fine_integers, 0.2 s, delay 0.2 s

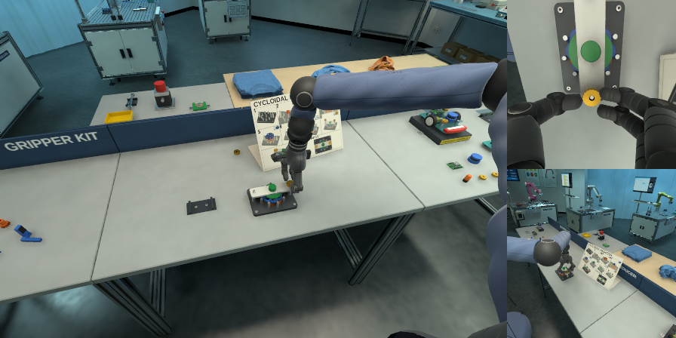R 704 -300 79, 1 1 -100, 100 -8 1, 23, tips 0 -25 159, 15 21 160, -15 20 161. Base. Head -13 44. Camera 137 -26 754, 70 -16 -70, -23 -97 0
70410,-29953,7857,-23118,-21250,-177,2298,0,-2525,15920,1517,2073,16043,-1517,1974,16063,0,0,0,-2281,7693

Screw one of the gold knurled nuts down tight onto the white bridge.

70463,-29853,7900,-14045,-28115,-115,2890,0,-2640,15915,1517,2380,16045,-1517,2391,16061,1,-2,-1,-2279,7692
